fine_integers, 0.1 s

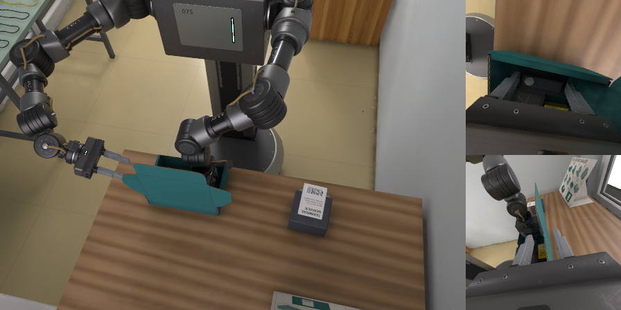R 603 -165 256, 0 94 -34, 100 0 0, 40. L 515 62 41, -1 12 -99, 100 0 -1, 89. Base. Camera 1086 312 1239, -50 -14 -85, -20 98 -5
60316,-16517,25643,-14632,-14591,-10246,4035,51504,6171,4103,-21546,-21558,-1279,8895,0,0,0

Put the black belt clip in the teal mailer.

60295,-16523,25653,-14625,-14592,-10247,4035,51469,6194,1916,-21594,-21586,-1306,7917,-18,0,-3
